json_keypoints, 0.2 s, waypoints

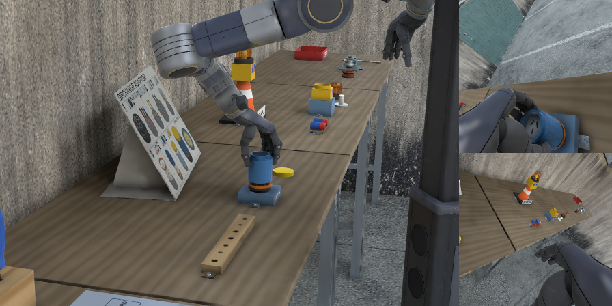R 494 -163 1191, 0 0 -100, 100 0 0, 96, tips 15 -12 123, 21 106 124, 4 106 125, -13 107 122, -28 104 102. L 417 229 962, 0 0 -100, -14 99 0, 52, tips 15 -17 125, 21 -84 125, 4 -84 125, -12 -77 122, -28 -79 109. Base. Camera -1305 765 1494, 93 -25 -27, -25 -97 1
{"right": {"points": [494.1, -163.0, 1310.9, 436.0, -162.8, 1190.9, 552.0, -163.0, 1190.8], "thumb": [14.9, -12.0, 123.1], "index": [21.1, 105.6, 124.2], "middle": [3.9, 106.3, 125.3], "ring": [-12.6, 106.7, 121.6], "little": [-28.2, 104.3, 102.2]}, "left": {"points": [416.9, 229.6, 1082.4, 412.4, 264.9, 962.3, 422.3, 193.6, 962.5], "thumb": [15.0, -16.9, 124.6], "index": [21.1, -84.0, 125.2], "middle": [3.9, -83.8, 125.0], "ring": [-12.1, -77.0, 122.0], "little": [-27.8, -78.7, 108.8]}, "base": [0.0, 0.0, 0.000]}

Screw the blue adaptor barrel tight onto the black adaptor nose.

{"right": {"points": [494.7, -163.5, 1310.5, 436.5, -163.2, 1190.5, 552.5, -163.4, 1190.4]}, "left": {"points": [420.5, 229.6, 1080.6, 439.1, 251.7, 960.6, 402.5, 207.1, 960.7], "thumb": [14.2, -30.4, 122.6], "index": [20.1, -72.7, 124.6], "middle": [4.9, -76.8, 124.0], "ring": [-12.1, -76.8, 122.0], "little": [-27.7, -79.5, 108.8]}, "base": [0.1, 0.2, 0.000]}
